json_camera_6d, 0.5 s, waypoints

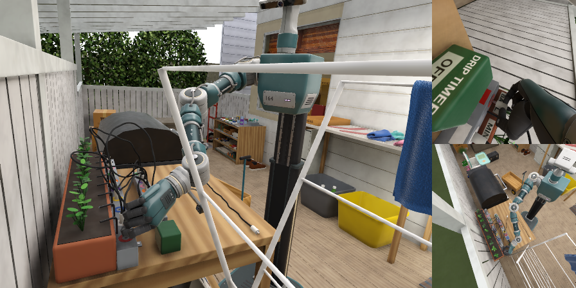R -215 186 596, -93 38 2, 11 33 -94, 2, tips 19 34 107, 18 57 108, 7 45 63, -10 43 56, -22 42 51. Base. Camera 421, 6 -97 -25
{"arm": {"position": [-0.215, 0.186, 0.596], "rotation": [0.360, 0.868, 0.343, 0.109, 0.326, -0.939], "gripper": 0.002, "thumb": [0.019, 0.034, 0.107], "index": [0.018, 0.057, 0.108], "middle": [0.007, 0.045, 0.063], "ring": [-0.010, 0.043, 0.056], "little": [-0.022, 0.042, 0.051]}, "base": [0.000, 0.000, 0.000]}

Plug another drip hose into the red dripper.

{"arm": {"position": [-0.215, 0.190, 0.596], "rotation": [0.344, 0.875, 0.341, 0.108, 0.324, -0.940], "gripper": 0.000, "thumb": [0.019, 0.043, 0.103], "index": [0.019, 0.049, 0.104], "middle": [0.007, 0.045, 0.063], "ring": [-0.010, 0.044, 0.056], "little": [-0.021, 0.042, 0.051]}, "base": [0.000, 0.000, 0.000]}
